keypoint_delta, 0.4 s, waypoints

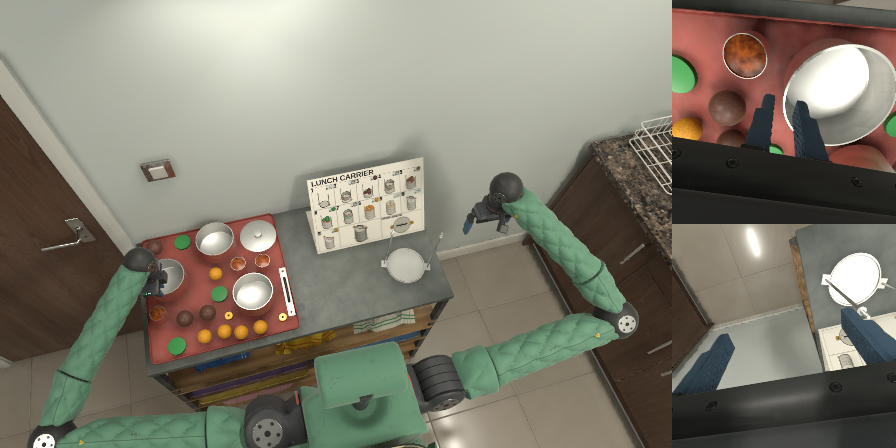R 498 1290 756, 0 100 0, -97 0 -23, 110. L -529 1495 617, 0 100 0, -12 0 99, 20. Base. Camera 1611, 3 86 51, 100 -3 0

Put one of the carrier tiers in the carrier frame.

R500500500499500500499500500 L498558502
